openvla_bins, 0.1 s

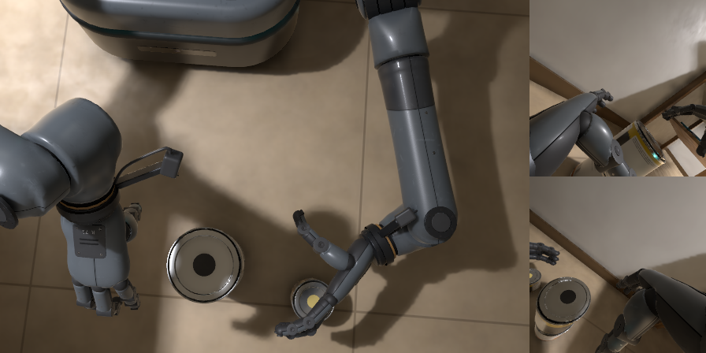R -174 102 695, 0 15 99, -8 99 -15, 96, tips 17 -13 122, 29 106 124, 6 107 125, -18 107 121. L 26 139 798, -99 -16 4, 16 -98 14, 96, tips 17 37 106, 32 -130 106, 6 -131 107, -20 -130 104. Camera 1023, 0 -15 -99

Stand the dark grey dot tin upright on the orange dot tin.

done
